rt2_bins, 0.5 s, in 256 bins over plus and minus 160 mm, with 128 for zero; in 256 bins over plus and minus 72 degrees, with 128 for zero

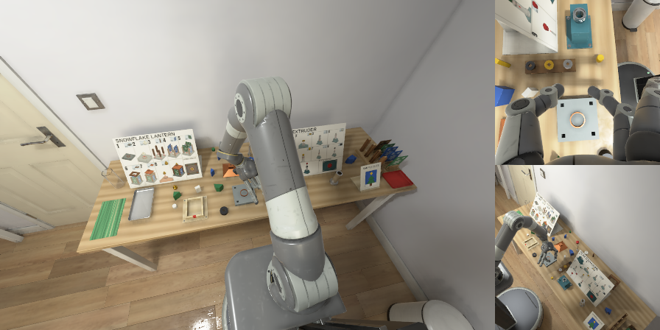R 534 -39 914, -5 -51 -86, -99 12 -2, 43, tips 0 -37 176, 30 122 160, 0 30 178, -30 122 160. Camera 15 140 1697, 62 -14 -77, -22 -98 0

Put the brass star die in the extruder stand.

0 169 88 133 155 126 118 193 128 131 128 128 128 128 128 130 129 128 128 128
